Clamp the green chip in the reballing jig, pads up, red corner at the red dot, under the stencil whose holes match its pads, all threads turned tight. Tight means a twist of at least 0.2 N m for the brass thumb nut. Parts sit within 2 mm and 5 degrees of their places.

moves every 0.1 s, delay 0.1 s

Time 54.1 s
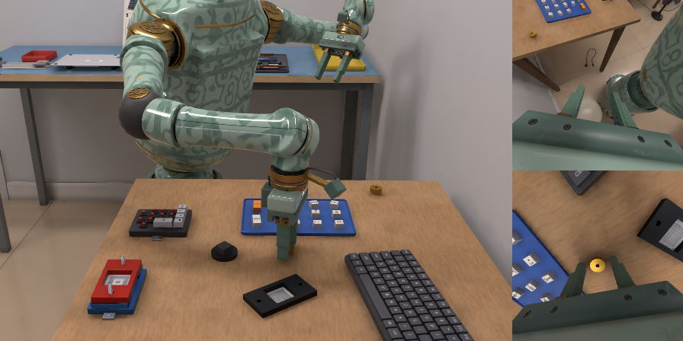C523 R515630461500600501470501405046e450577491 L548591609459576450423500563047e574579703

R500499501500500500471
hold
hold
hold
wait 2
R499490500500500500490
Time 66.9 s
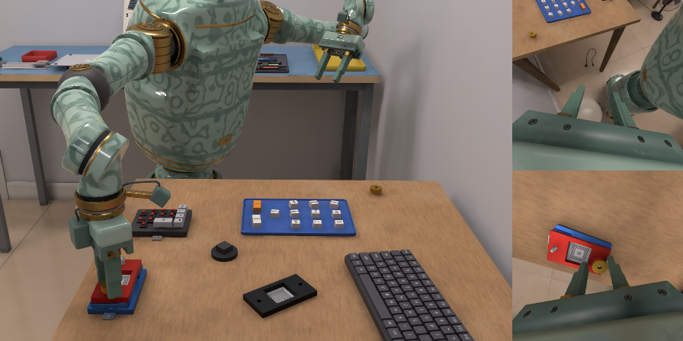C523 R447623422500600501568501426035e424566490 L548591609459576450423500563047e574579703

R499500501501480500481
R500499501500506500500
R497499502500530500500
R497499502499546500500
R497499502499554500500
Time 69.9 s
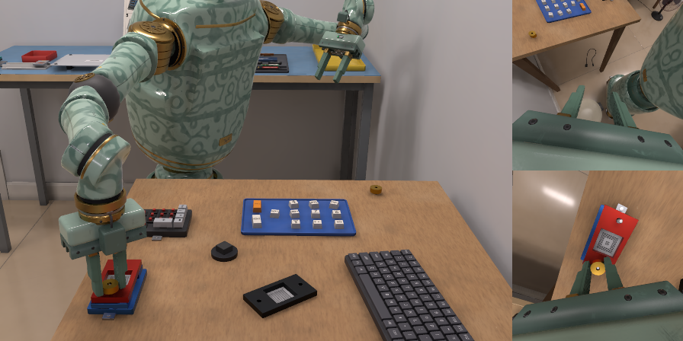C523 R447623422499600503587500549024e428570490 L548591609459576450423500563047e574579703

hold
hold
R499499499499499500511
R500499498498493500500
R501498496497484499500
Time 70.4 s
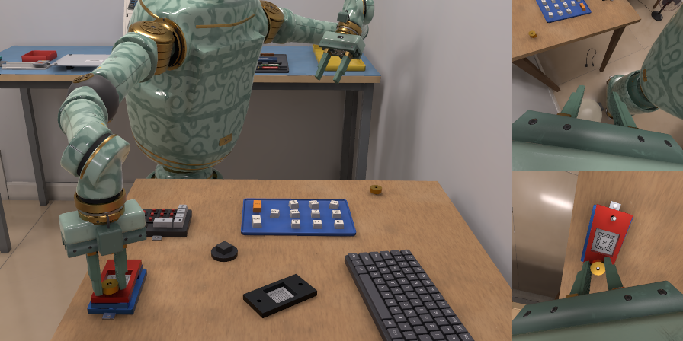C523 R447623422499600502588500547035e427570490 L548591609459576450423500563047e574579703

R501498497499469499500
R501499499500455500500
R501499500501448500500
R499499501501446500500
R500499501501445500500
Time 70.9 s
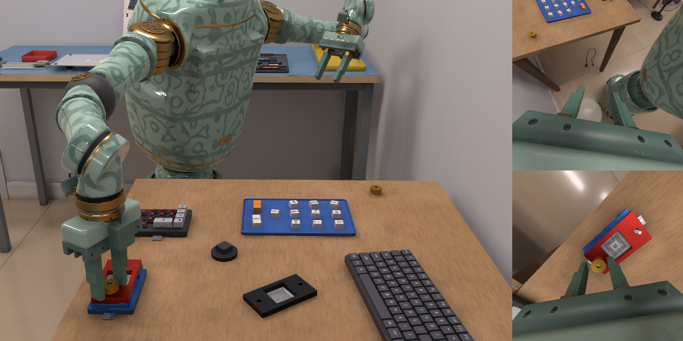C523 R447623421500600500534500594035e426569490 L548591609459576450423500563047e574579703

R500499500501445501500
R500500500501445501500
R500500500501445500500
R499499500501445500500
R499499500501445500500
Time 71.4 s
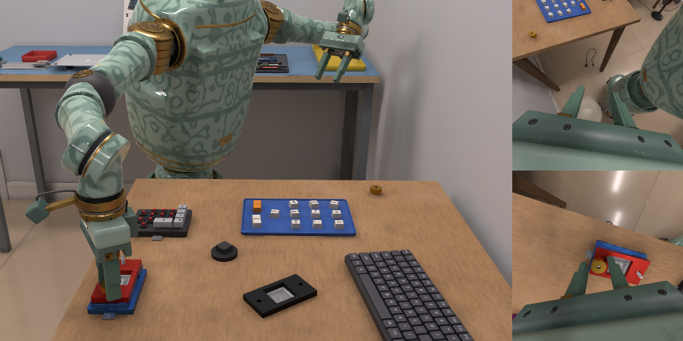C523 R447623421500600500437500577035e426568490 L548591609459576450423500563047e574579703

R500499501501445500500
R500499501501445500500
R500499500501445500500
R499499500501445500500
R500499500501445500500
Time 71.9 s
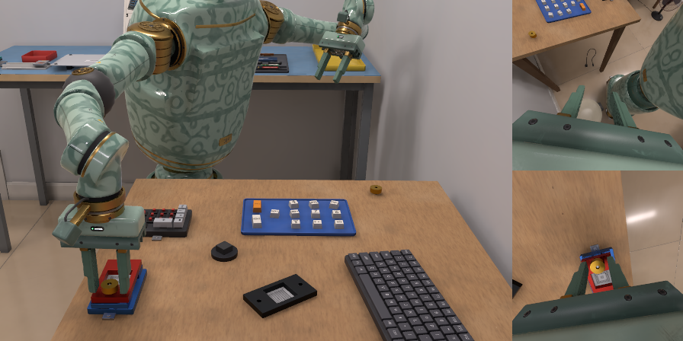C523 R447623421500600500401500485035e426567490 L548591609459576450423500563047e574579703

R500500500501445500500
R499500500501445500500
R499499501501445500500
R499499501501445500500
R499499500501445500500
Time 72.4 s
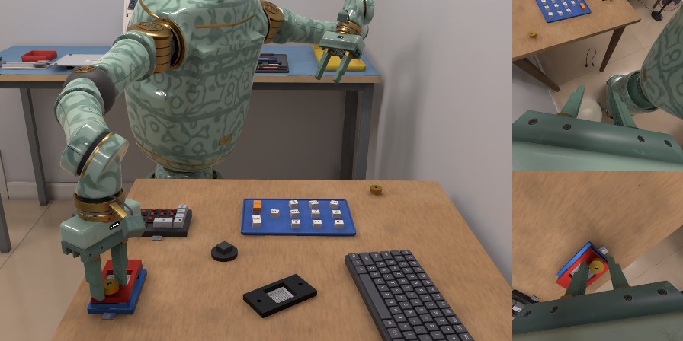C523 R447623421500600500463500407035e426567490 L548591609459576450423500563047e574579703

R500499500501445500500
R500499500501445500500
R499500500501445500500
R500500501501447501500
R500499501501455501500
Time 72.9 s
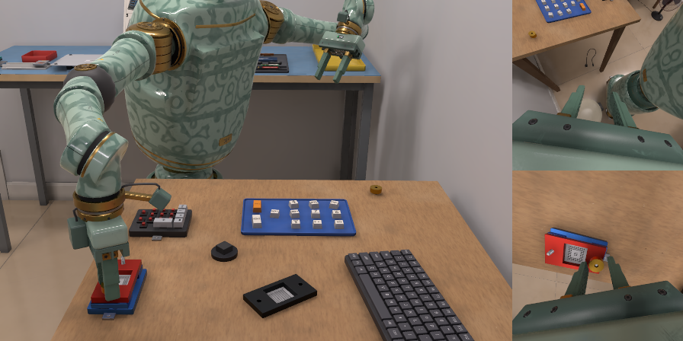C523 R447623421500600500561500420035e426566490 L548591609459576450423500563047e574579703

R499499500501467500481
R499499500501492500500
R500500500500517500500
R500500500499536500500
R500500500499547500500
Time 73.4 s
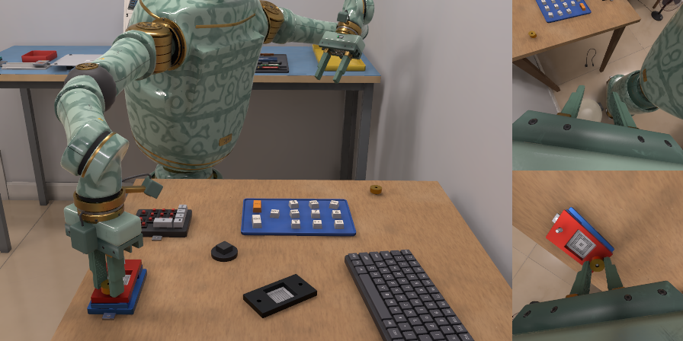C523 R447623421499600501574501433024e427566490 L548591609459576450423501563047e574579703

R500500500499551500500
R501500500498552499500
R501500499498552499500
R501499499499552499500
R501499499499552500500
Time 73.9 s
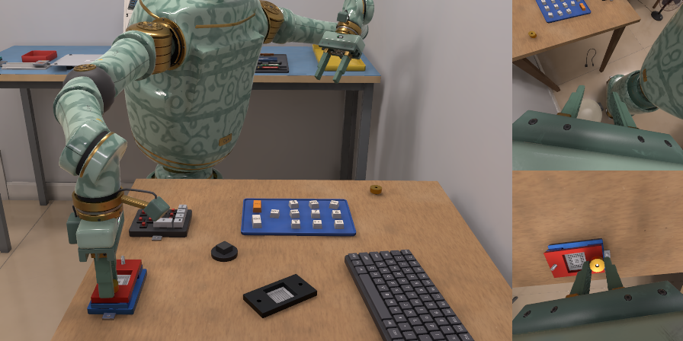C523 R447623421500600501488501401024e427566490 L548591609459576450423501563047e574579703

R501499499498552500500
R500499499498552499500
R500499499498552499500
R500499499499552499500
R500499498499552499500
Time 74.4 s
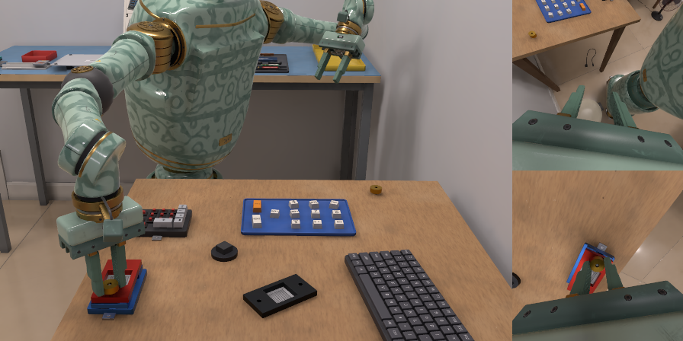C523 R447623422502600501411502454024e425567490 L548591609459576450423501563047e574579703

R500499498499552500490
R499499499499552500500
R499499499498552500500
R498499499498552500500
R498499499498552499500
